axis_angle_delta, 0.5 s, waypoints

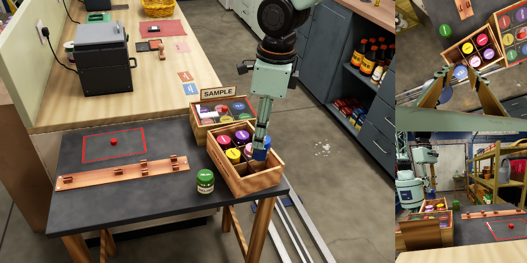R 598 421 184, 0 1 -100, 87 -50 -1, 47. Base. Camera 7 737 740, 75 -17 -64, -22 -98 0

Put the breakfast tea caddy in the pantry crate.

position: 0.0 -1.9 -0.2; rotation: -0.07 0.00 -1.00 6.1; gripper: 3.7
base: 0.0 0.0 0.0
